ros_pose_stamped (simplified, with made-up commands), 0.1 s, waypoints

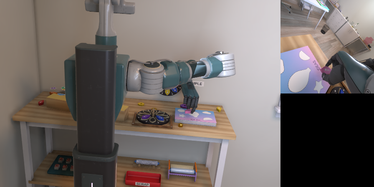R 427 -367 72, -3 4 -100, -92 -39 1, 12, tips 15 28 124, 15 65 125, 7 45 64, -10 42 58, -22 41 52. Base. Camera -934 -203 639, 94 7 -34, 9 -99 5
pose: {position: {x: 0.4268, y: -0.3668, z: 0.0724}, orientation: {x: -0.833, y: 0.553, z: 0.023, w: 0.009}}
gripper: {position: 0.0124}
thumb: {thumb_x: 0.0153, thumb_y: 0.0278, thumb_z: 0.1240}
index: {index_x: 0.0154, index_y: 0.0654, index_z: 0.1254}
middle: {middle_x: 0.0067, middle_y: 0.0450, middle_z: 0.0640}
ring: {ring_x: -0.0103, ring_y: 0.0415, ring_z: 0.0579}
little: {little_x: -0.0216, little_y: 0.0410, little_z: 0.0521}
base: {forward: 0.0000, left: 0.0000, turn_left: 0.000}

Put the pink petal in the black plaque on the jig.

pose: {position: {x: 0.4479, y: -0.3131, z: 0.0720}, orientation: {x: -0.891, y: 0.453, z: 0.033, w: 0.007}}
gripper: {position: 0.0000}
thumb: {thumb_x: 0.0153, thumb_y: 0.0354, thumb_z: 0.1226}
index: {index_x: 0.0163, index_y: 0.0577, index_z: 0.1235}
middle: {middle_x: 0.0067, middle_y: 0.0450, middle_z: 0.0639}
ring: {ring_x: -0.0105, ring_y: 0.0417, ring_z: 0.0578}
little: {little_x: -0.0209, little_y: 0.0402, little_z: 0.0526}
